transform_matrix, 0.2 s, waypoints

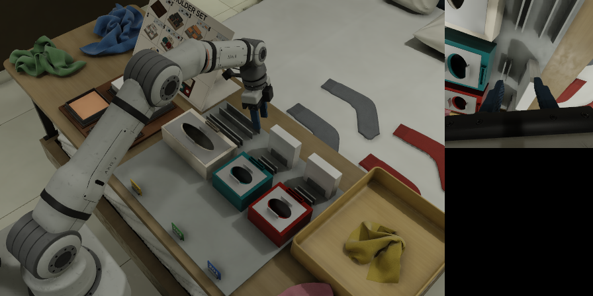R 740 61 158, 1 -25 -97, 91 41 -9, 48. Camera 32 -579 1145, 43 49 -76, 76 -66 0
matrix: -0.420 0.907 0.013 0.740 0.878 0.410 -0.247 0.061 -0.229 -0.092 -0.969 0.158; gripper: 0.048

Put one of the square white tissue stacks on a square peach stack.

matrix: -0.043 0.999 -0.004 0.780 0.999 0.043 -0.024 -0.003 -0.024 -0.005 -1.000 0.158
